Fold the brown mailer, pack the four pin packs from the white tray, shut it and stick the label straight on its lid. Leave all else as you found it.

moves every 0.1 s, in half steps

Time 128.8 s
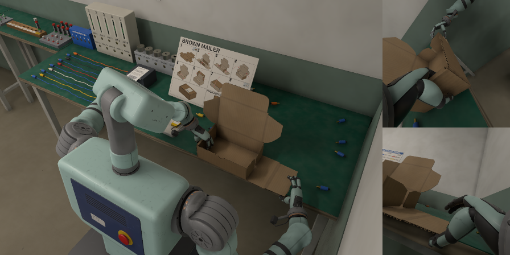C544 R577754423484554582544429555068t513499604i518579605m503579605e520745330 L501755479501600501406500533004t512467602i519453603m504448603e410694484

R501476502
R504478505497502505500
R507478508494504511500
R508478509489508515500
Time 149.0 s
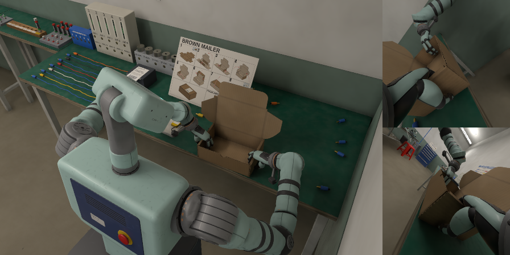C544 R551754451478594526438466571008t510529603i517547603m503553604e552729358 L501756479501600500406501533003t512467602i519453603m504449603e410694484

Rt501504499i500504501m500502501
Rt501502500i500504501m500503501
Rt501501500
R498506501500500500500t500504499i500499500
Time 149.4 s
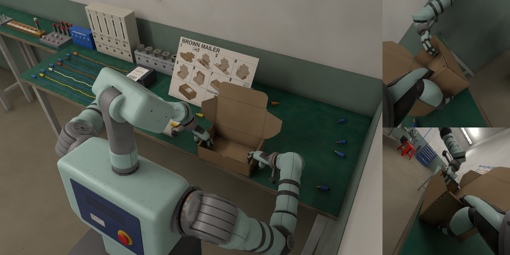C544 R551755451478594525438466571013t510528603i517551604m503556605e552729358 L501756479501600500406501533003t512467602i519453603m504449603e410694484

R500502503492500494500t502516494i500491497m500495498 L500512497
R501498504485500486500t504528486i499483492m500490496 L500508497
R501494507483500483500t505531482i499482491m501489495 L500504500
R499490508481502485500t505530483i499483492m501491497 L502500499
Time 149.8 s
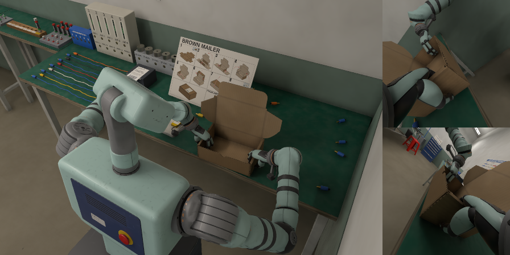C544 R551755452487598516436479574004t509533602i517547603m504552603e555727360 L501755479500600500406500533004t512467602i519453603m504449603e410694484

R500490506488502489500 L500500497
R500494500t506530483i498482491m500491497 L502500496
R506496495500500500500t506531482i497482491m499490497 L510500496500502500500
R515498493500502500500t506532482m499489497 L521500497500504500500
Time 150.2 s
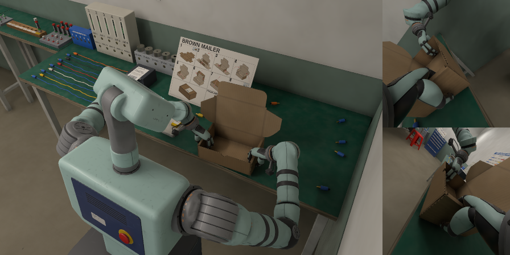C544 R552754452491599511436486575003t509533602i519546603m504552604e557725362 L502755479500600500406500534004t513467602i519453603m504449603e411693484

R526498493500504500500 L534500499500506500500
R534498499500506500500i499480490m501488495e501496507 L542500506500506500500
R535498512e500494521 L543500519
R531498523500504500500 L538500528502504499500
